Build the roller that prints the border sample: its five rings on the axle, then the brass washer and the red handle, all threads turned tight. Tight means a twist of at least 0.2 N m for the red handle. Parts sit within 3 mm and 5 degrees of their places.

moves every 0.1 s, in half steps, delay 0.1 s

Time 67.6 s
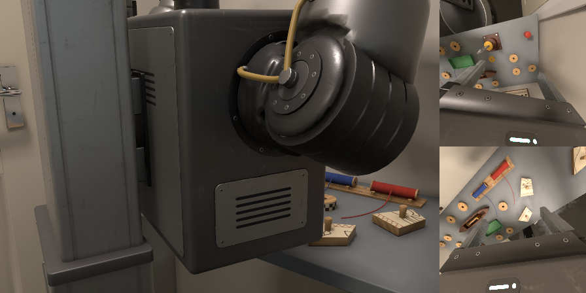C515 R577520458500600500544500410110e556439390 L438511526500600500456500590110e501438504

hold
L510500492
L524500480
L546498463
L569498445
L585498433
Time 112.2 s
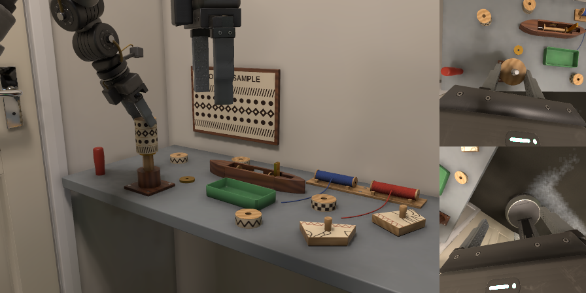C515 R498520387500600500525500403110e463439324 L456552503537586534567500426047e444444443

hold
hold
hold
hold
L496492496500500500515
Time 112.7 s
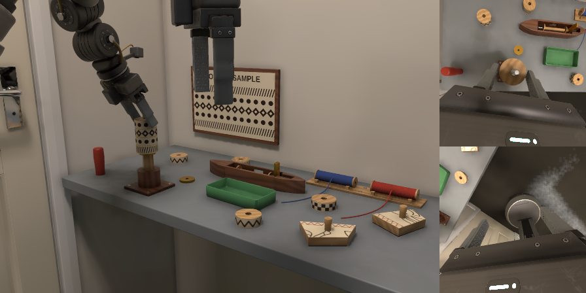C515 R498520387500600500525500403110e463439324 L456552503537587534567500426059e444444443

L492476492
L494462492
L502456496
L522470512
L548494535
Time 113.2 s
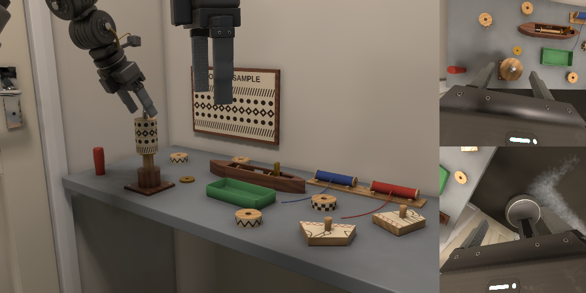C515 R498520386500600500525500403110e463439324 L455544502537586534567500426074e442440438

L569516551e536534524
L579528559e540542534
L581532559500502500500e540548538
L581530557e538552538
L581530559e534554538
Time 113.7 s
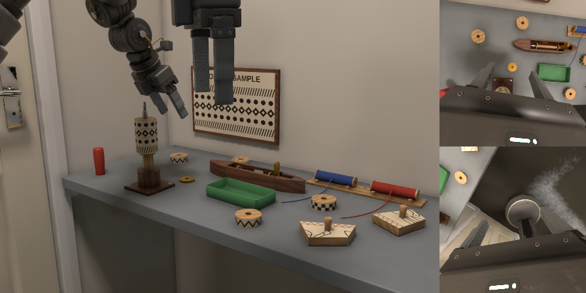C515 R498520387500600500525500403110e463439324 L474549515537587533566500425074e450448443

L583532561e532556540
L583532561500500498492
L583532561
L579536559
L575542557
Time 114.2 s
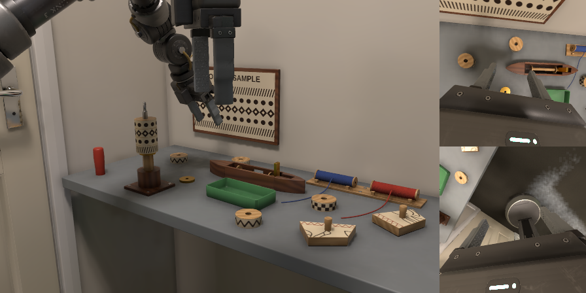C515 R498520387500600500525500403110e463439324 L493557529537587532566500425066e458463454

L563556547e526582540
L546570533e530586530
L526568518e528574516
L510548508e520550506
L502524502e512526500
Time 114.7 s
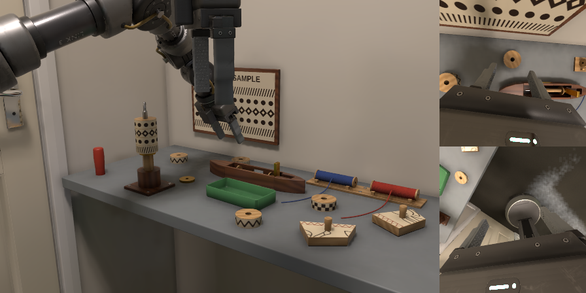C515 R498520387500600500525500403110e463439324 L507573540537587533566500425066e465483463

hold
hold
L498500500
hold
hold
hold
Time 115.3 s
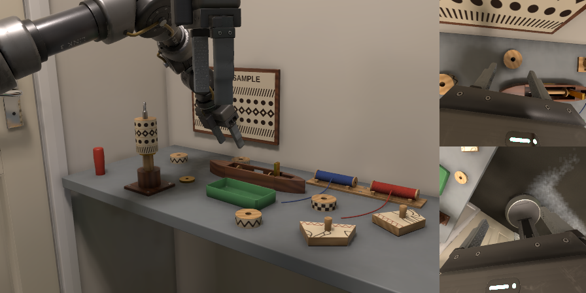C515 R498520387500600500525500403110e463439324 L507575540538587533566500425066e466486463

hold
L500498498
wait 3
L506514506
L514530512
L524554520e508564520
L530568524e506580524
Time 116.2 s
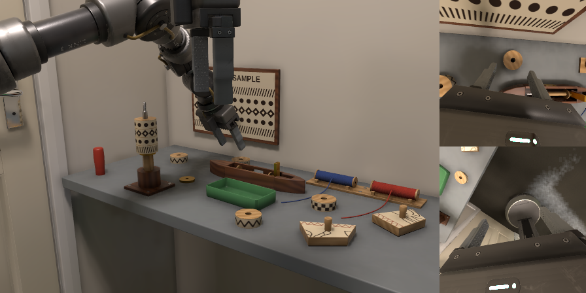C515 R498520386500600500525500403110e463439324 L508577541538587533566500425066e466489464

L526562522e500572524
L518542516500500500460e498554518
L508518508502500500460
L504506502502502500460
L502502498500502500460
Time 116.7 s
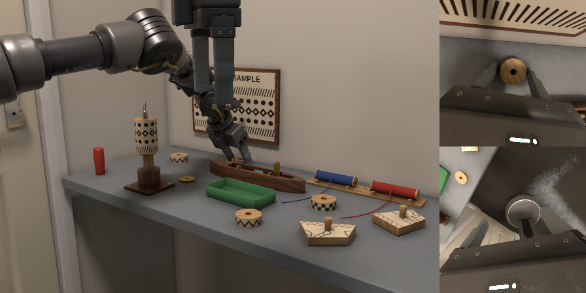C515 R498520387500600500525500403110e463439324 L514590546537587533566500425058e467504469

L500502500500500500490
L500502500500500500490
L500502500500500500490
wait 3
L498482498
L496460496
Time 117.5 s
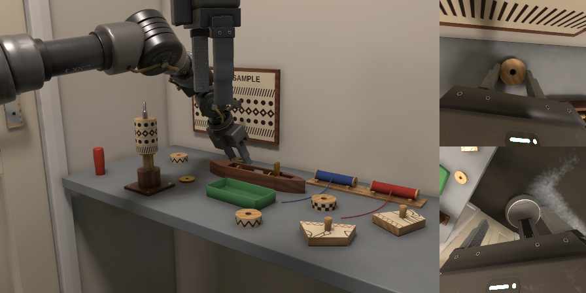C515 R498520386500600500525500403110e463439324 L514590546537587533566500424051e467505469

L492426492
L484402488
L472392480
L460400470
L444412459
